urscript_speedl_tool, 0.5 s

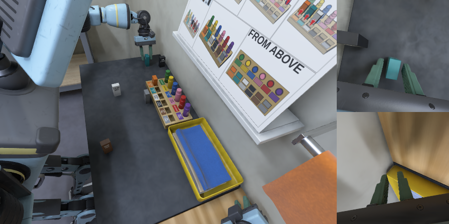R 281 574 128, 41 61 68, -66 71 -24, 20. L -75 589 901, 12 94 -32, -93 0 -37, 38. Base. Camera 1440, 7 77 64, 100 -9 0

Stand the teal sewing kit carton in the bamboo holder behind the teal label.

speedl(in_tool([0.000, 0.000, 0.000, 0.00, 0.00, 0.00]), a=5) # right
rq_move(210) # right
speedl(in_tool([0.000, 0.000, 0.000, 0.00, 0.00, 0.00]), a=5) # left
rq_move(190) # left
set_base([0.000, 0.000, 0.000])
